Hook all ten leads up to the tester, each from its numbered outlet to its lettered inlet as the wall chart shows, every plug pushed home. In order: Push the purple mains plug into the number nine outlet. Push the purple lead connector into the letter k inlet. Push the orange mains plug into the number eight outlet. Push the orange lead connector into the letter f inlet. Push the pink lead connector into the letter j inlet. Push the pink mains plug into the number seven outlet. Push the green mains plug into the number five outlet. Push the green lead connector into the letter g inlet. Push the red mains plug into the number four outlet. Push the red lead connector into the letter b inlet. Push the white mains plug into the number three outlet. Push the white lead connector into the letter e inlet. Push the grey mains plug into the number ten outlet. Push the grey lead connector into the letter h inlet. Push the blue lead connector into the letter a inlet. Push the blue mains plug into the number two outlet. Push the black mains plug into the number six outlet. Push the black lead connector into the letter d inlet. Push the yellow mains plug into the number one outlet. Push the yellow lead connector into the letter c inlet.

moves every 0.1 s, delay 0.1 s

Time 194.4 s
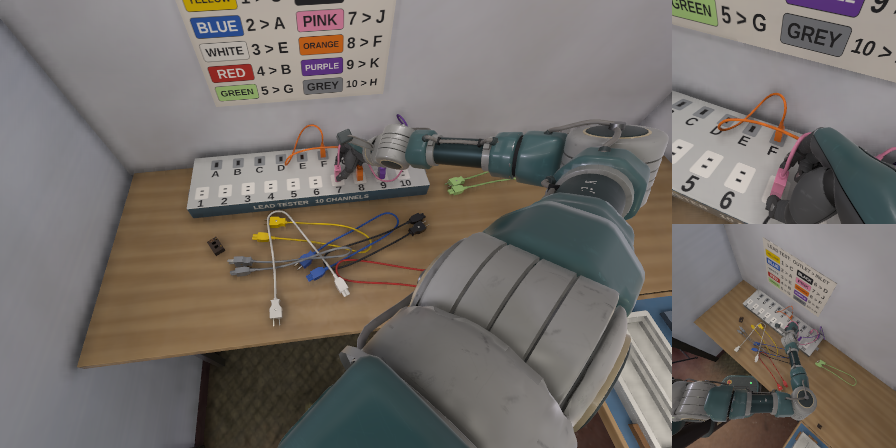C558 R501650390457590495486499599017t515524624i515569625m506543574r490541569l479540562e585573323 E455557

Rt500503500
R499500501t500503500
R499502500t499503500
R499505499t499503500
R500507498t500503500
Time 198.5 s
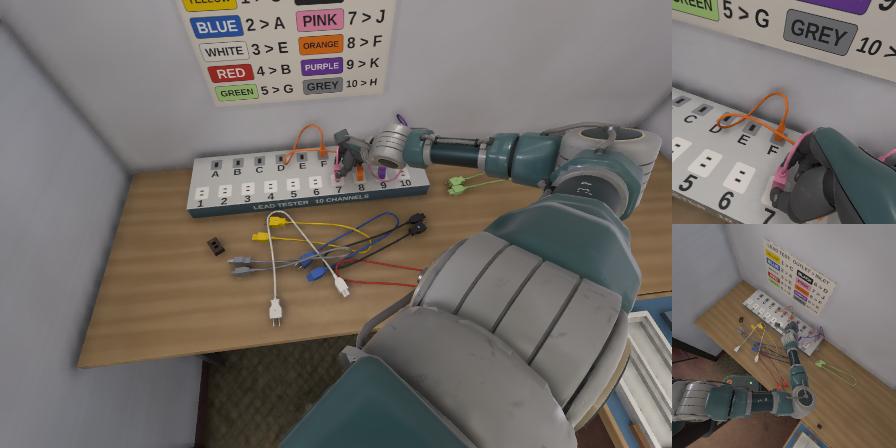C558 R500651390459591494486500599007t515534624i515570625m507543574r490540566l478539559e585574323 E455557

R500508497t501503499i501495499r500501500
R500511496t501506498i501492499m500500499r500501499l501500499
R500512496m500500498r500501498l501500498
R501511494
R501511493m500500498r500500498l500500498
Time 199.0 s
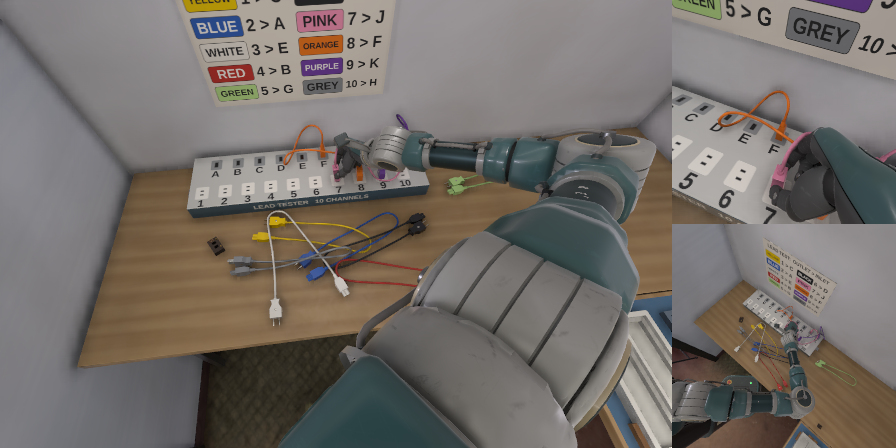C558 R500652391459591495485498599005t517535624i516568625m507544573r490540564l479539559e584576323 E455557

R501511491
R501510491
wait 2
R501511492
R501512492
R502513492
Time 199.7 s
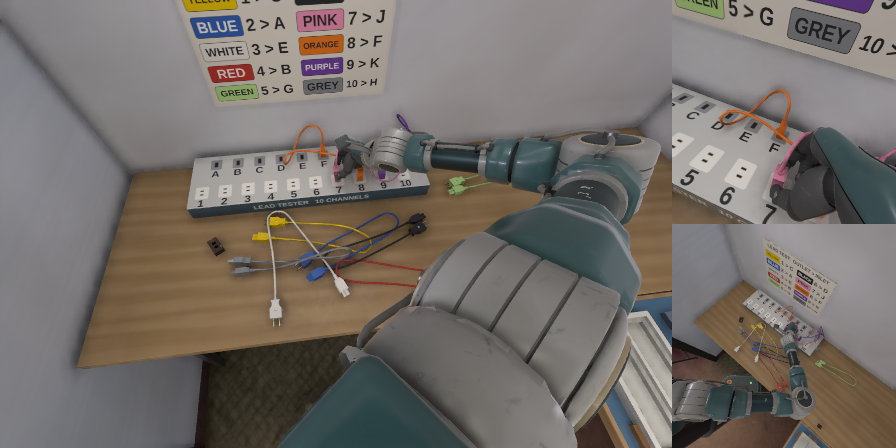C558 R500652389459591496484498599005t516536624i515569625m507544571r490540563l479540558e585576322 E455557

R502513492
R502513491
R502513490
R502513490
R502513490
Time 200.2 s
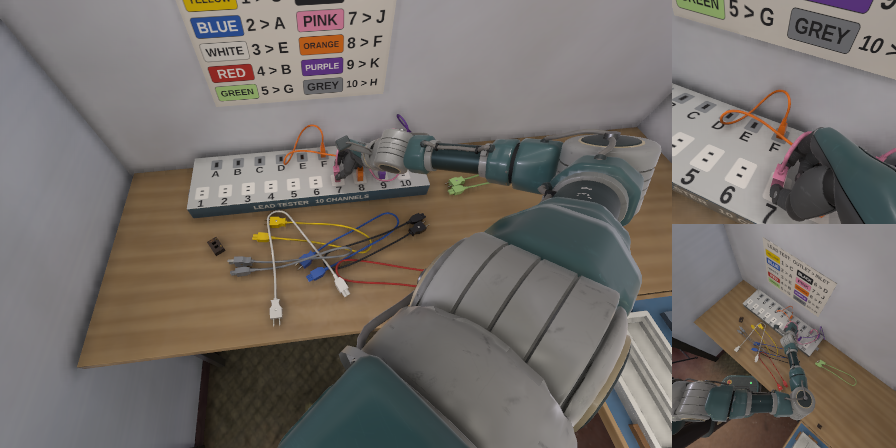C558 R500652389459591496484497599005t517537624i516570625m507544571r490540563l479540558e585576322 E455557

hold
hold
R501505495499501500500t499502499e500498501
R500497498500500500500t499496500i500495499m500500501r500500501l500499500e500493503
R500497498t499490501i500498500m500500502r500500502l500499501
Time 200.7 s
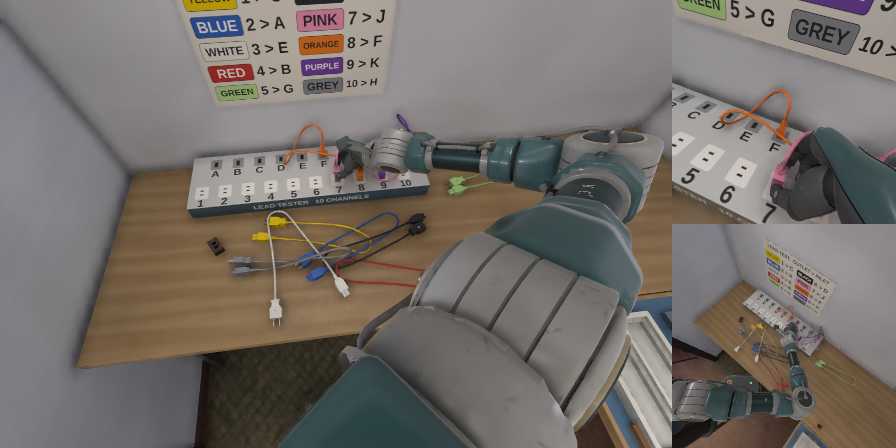C558 R501652389460591496483497599005t516537624i515569625m507543571r490540563l479540558e586575322 E455557

R500498498500501500500t499488501i499500500
R499499498500501494500m500500502r500500502l500500501
R498499499501501488500r500500502
R497499500501501484500l501500501
R497499501501501484500i500499500r499500502
